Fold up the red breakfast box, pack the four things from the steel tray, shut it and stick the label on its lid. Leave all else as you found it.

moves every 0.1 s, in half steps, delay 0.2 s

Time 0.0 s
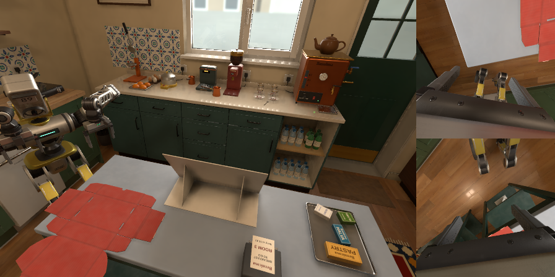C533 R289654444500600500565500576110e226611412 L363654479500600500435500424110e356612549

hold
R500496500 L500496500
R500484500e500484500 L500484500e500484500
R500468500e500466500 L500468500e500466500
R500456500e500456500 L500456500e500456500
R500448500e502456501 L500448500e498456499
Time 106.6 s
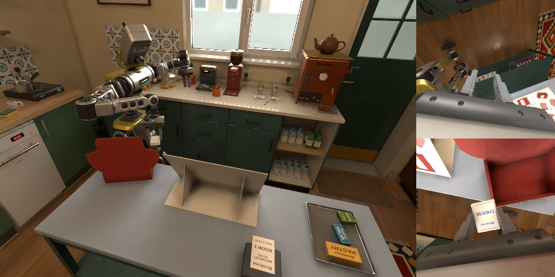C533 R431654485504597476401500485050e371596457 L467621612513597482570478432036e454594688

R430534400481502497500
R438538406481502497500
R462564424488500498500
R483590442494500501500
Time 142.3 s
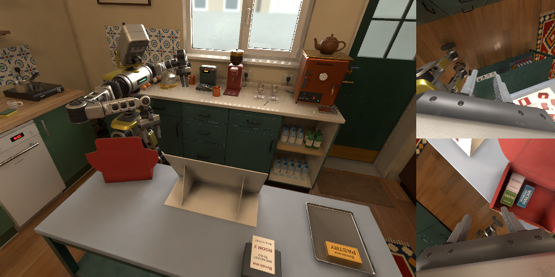C533 R429654486516597482426499433068e359600457 L463621613513597482570478432036e449594690

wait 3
R501502498
hold
R501500498
hold
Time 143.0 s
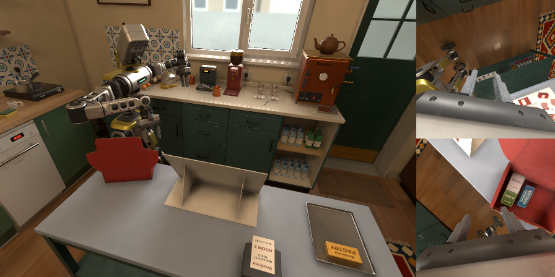C533 R429654486516597482426500433068e359600457 L463621613513597482570478432036e449594690

hold
B502500500
B505500500
B510500500
B516500500
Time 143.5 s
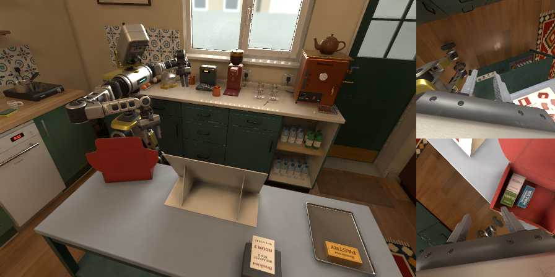C533 R429654486516597482426500433068e359600457 L463621613513597482570478432036e450594690

B521500500
B526500500
B531500499
B536500499
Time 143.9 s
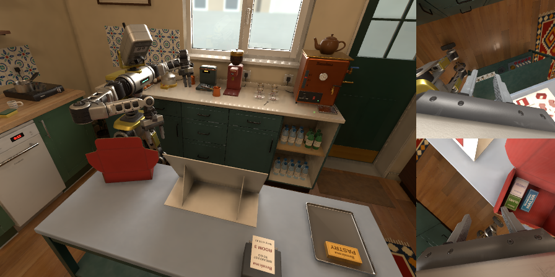C533 R435654484516597482426500433068e365600456 L469621611513597482570478432036e456594688

B540500499
B545500500
B549500500
B553500500
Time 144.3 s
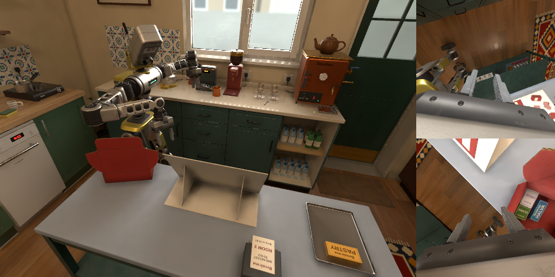C533 R450654480516597482426500433068e380600452 L484621607513597482570478432036e471594684

B556500499
B560500499
B563500499
B565500499
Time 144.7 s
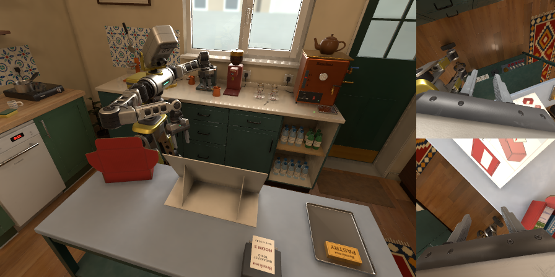C533 R472654474516597482426500433068e402600446 L506621601513597482570478432036e493594678

B567500499
B569500499
B571500499
B573500499
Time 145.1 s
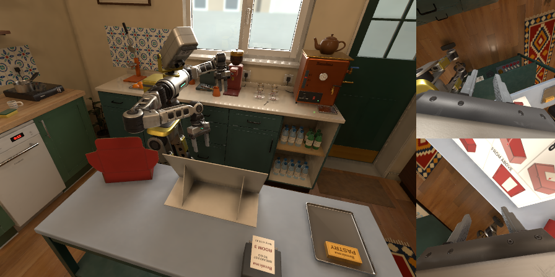C533 R499654467516597482425500433068e429600439 L534621594513597482570478432036e521594670

B574500500
B574500500
B573500499
B573500499
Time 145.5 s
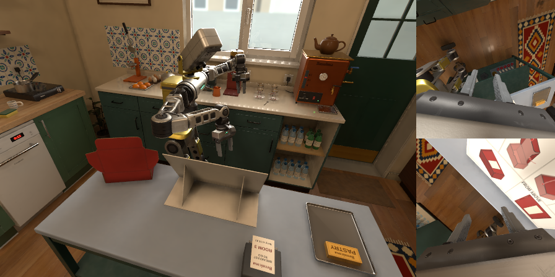C533 R530654458516597482425500434068e460600430 L565621585513597482570478432036e552594662

B572500499
B571500499
B570500499
B568500499
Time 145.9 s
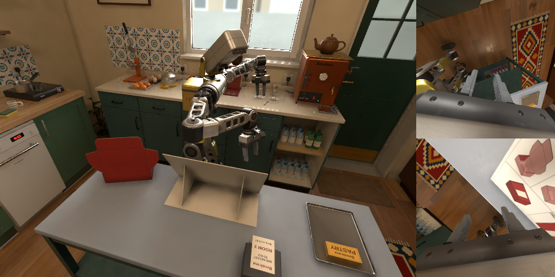C533 R561654450516597482425500434068e491600422 L596621576513597482569478432036e584594653

B566500499
B563500499
B560500500
B557500500
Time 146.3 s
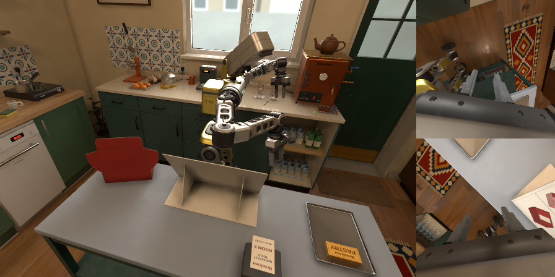C533 R590654442516597482425500434068e520600414 L625621568513598482569478431036e613594645

B553500499
B549499499
B545500499
B541500500
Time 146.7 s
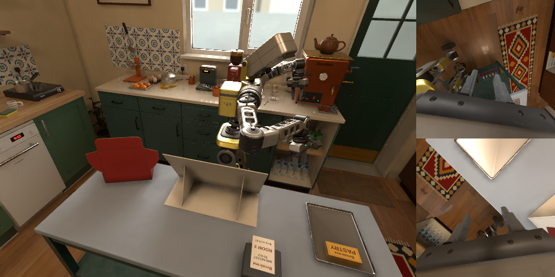C533 R614654435516597482425500434068e544600407 L650621561513598482569478431036e638594638

B537500500
B532500500
B527500499
B521500500
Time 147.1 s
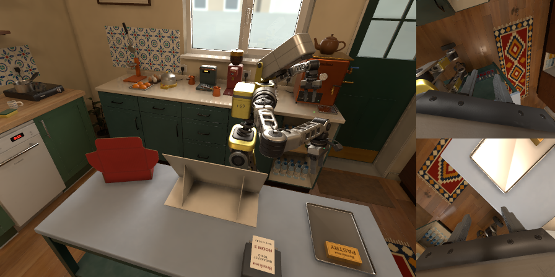C533 R632654430516597481425500434068e561600402 L668621556513598482569478431036e655594633

B516500500
B511500500
B506500500
hold
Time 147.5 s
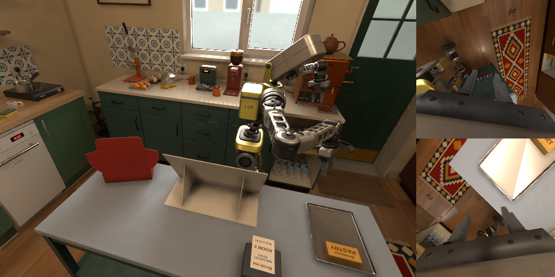C533 R641654427516597482425500434068e571600400 L677621553513598482569478431036e665594630

hold
hold
hold
hold
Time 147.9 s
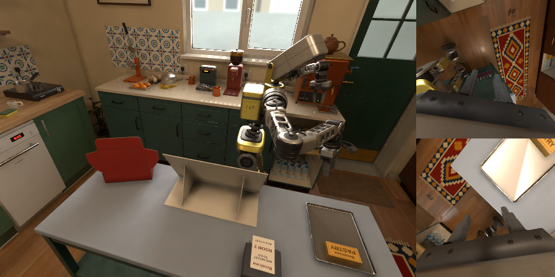C533 R642654427516597481425500434068e572600399 L678621553513597482569478431036e666594630

R492508447500488500500
R484514394498476499500
R479518371500472497500
R479518371500472497500
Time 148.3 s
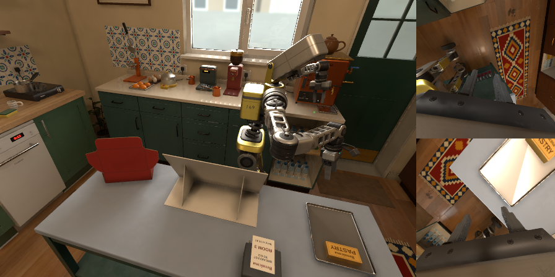C533 R642655419517597482429499430068e569601400 L679621553513597482569478431036e666594630

R480516373498470499500
R481518375498470499500
R478522376498472499500e488508508
R475530379497472497500
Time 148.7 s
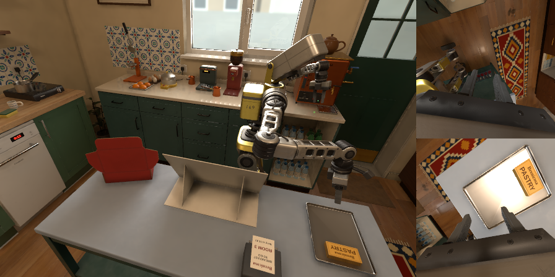C533 R637659391521597487446500416068e554603404 L679621553513597482569478431036e666594630

R473538382497472497500
R469546389498472499500
R473542413498478499500
R481532438498484499500
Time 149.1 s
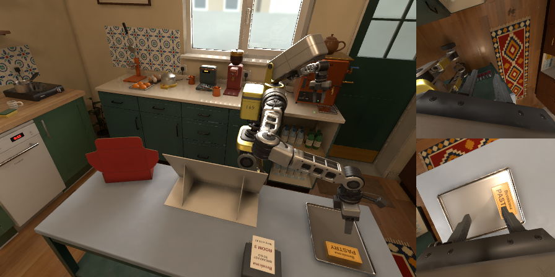C533 R631667364525596491464500407068e554603404 L679621553513597482569478431036e666594630

R491518467
hold
hold
hold
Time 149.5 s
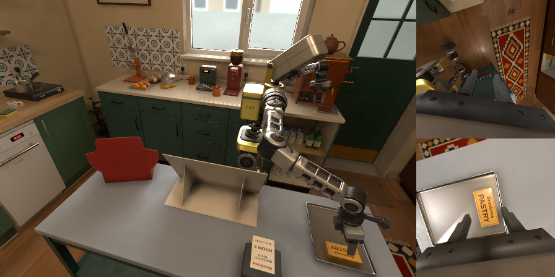C533 R627672353527596493473500404068e559603402 L679621553513597482569478431036e666594630

hold
hold
R500500503
hold
hold
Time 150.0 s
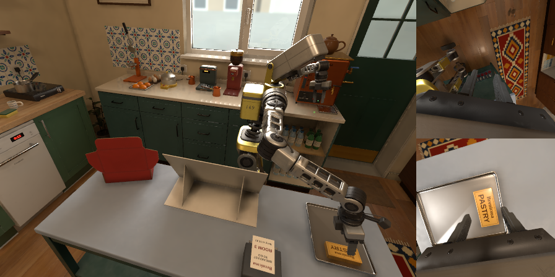C533 R627672353527596493473500404068e559603402 L679621553513597482569478431036e667594630

hold
R504542501
R509582502
R508578499
R507552498
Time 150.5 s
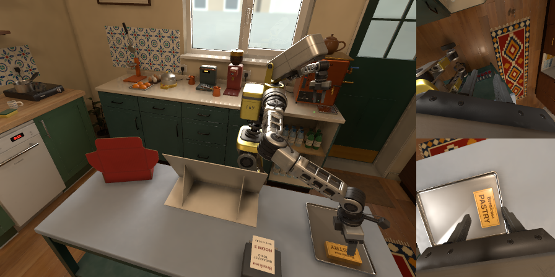C533 R628676353527596493473500404068e560603402 L678621553513597482569478431036e667594630

R503528500
R500512500500502500484
R500504500
R500502500500500500500
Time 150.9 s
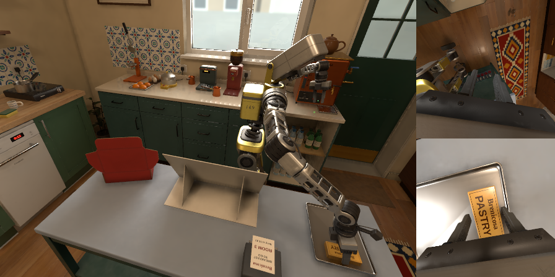C533 R629688353527596493473500404068e566604400 L679621553513597482569478431036e667594630

hold
R499492502
R496450505
R497402510500504500500
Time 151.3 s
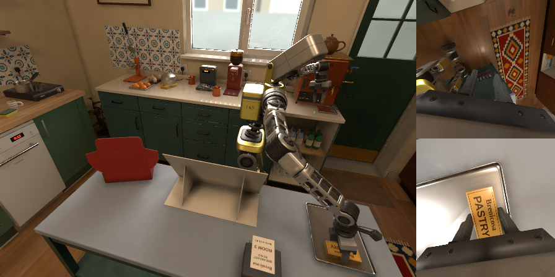C533 R629689353526596493472500404054e566604400 L679621553513597482569478431036e667594630

R501392537500516500500
R512408567500530500500e449504518
R522432590502542501500e463508516
R526454607502550501500e480504509
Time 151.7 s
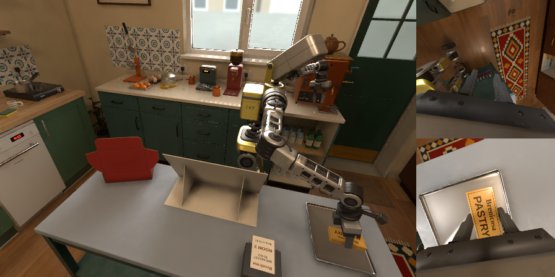C533 R629670359526596490464500407053e558603403 L678621553513597482569478431036e667594630

R527468615502552501500e499500502
R524476618503554503500
R524482618503554503500
R523486620502554501500
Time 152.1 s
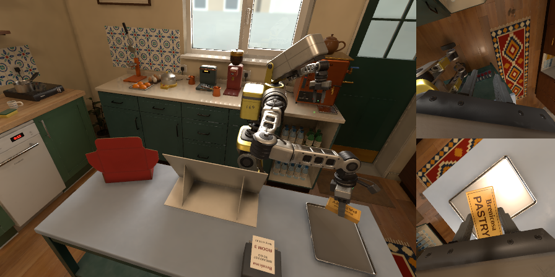C533 R634660382520596482433500426053e552604405 L679621553513597482569478431036e667594630

R522486621503554500500
R520484620504554501500
R520484620503556503500
R518486613502552501500
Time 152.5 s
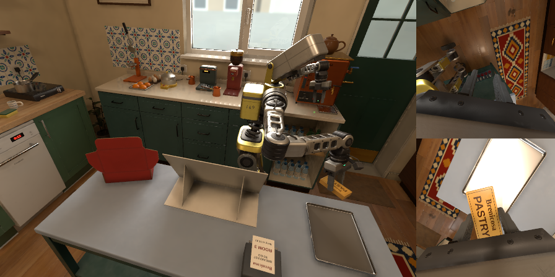C533 R639657408511597477409500458053e562602401 L679621553513598482569478431036e667594630

R511492571502532501500e569484497
hold
hold
hold
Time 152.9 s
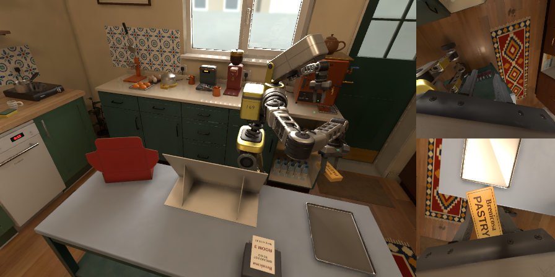C533 R642654427503597475401500487053e582599399 L679621553513597482569478431036e667594630

R502500501
hold
B499500500
B495500500
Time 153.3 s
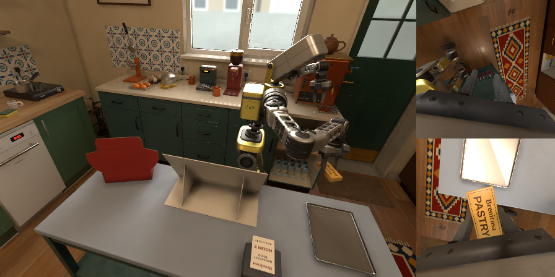C533 R642654427503597476401500487053e582599399 L679621553513597482569478431036e667594630

B490500500
B484500500
B479500500
B474500500
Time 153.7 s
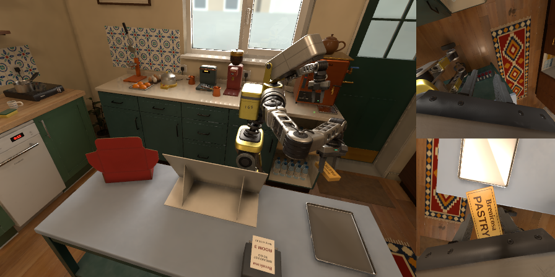C533 R640654428503597476401500487053e580599399 L676621554513598482569478431036e665594630

B469500500
B465500500
B460500500
B456500501
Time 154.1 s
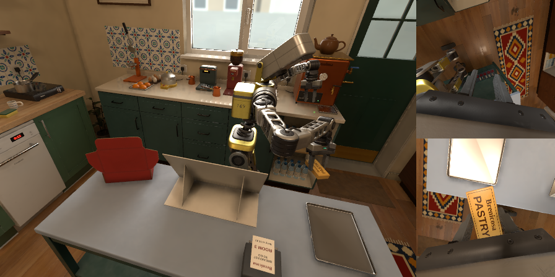C533 R628654431503597476401500487053e569599402 L664621557513598482569478431036e654594633

B452500501
B448500500
B444500500
B441500500
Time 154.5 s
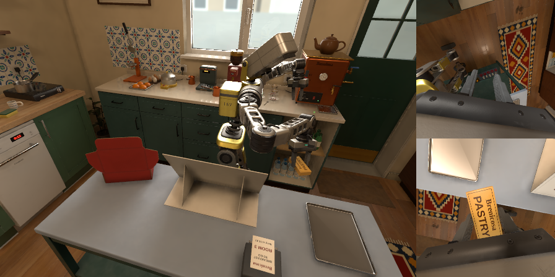C533 R609654437503597476401500487053e551599407 L645621563513598482569478431036e635594639

B438500500
B435500500
B433500501
B431500501
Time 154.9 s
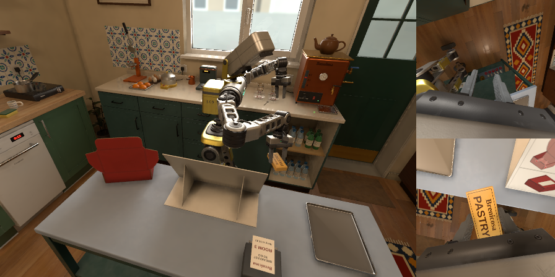C533 R583654444503597476401500487053e526599414 L619621570513598482569478431036e610594646

B429500500
B428500500
B427500501
B427500501
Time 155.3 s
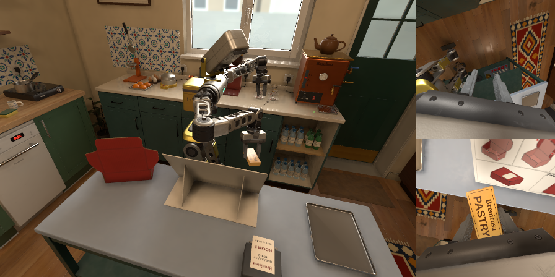C533 R554654452503597476401500486053e497599422 L590621578513597482569478431036e581594654

B427500500
B427500500
B427500500
B428500500
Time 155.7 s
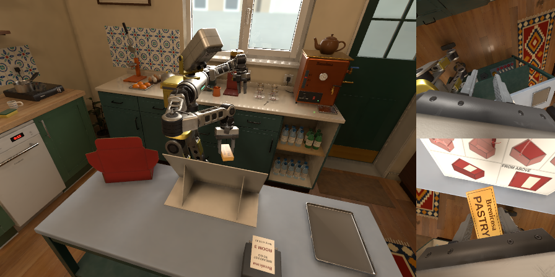C533 R523654461503597476401500486053e466599431 L558621587513597482569478431036e550594663

B429500501
B431500501
B434500500
B436500500
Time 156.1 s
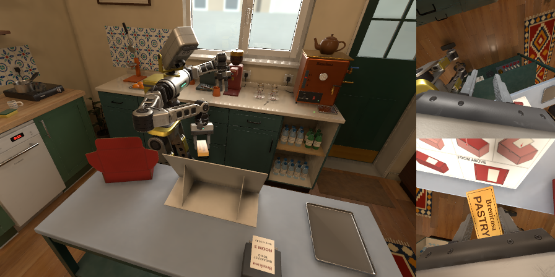C533 R492654469503597476401500486053e436599439 L528621595513597482569478432036e519594671

B439500500
B442500500
B445500500
B449500501
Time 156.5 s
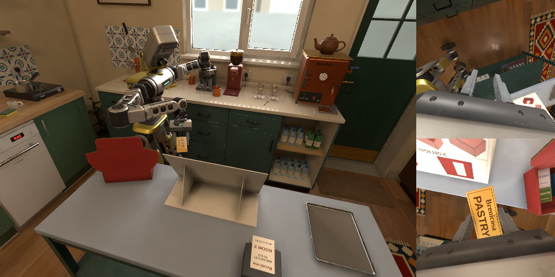C533 R465654477503597476401500486053e408599447 L501621603513597482569478431036e491594679

B453500501
B457500500
B461500500
B466500500
